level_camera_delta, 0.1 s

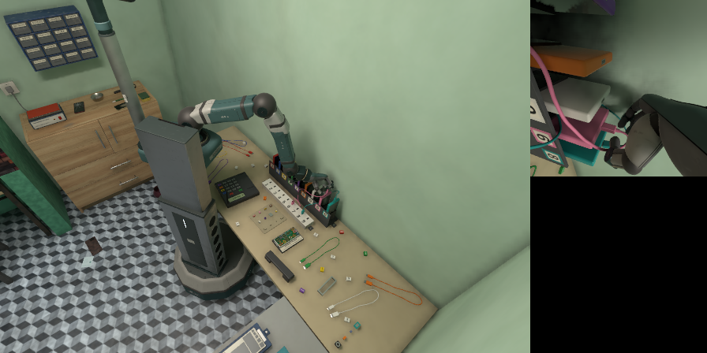R 333 1062 893, 54 56 -63, 80 -9 59, 9, tips 17 30 108, 18 65 108, 6 43 73. Base. Camera 1249, 1 73 69, 100 -1 0

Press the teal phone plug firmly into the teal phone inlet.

R500498500500500500501t501500499i500499500m500501501 B500500500
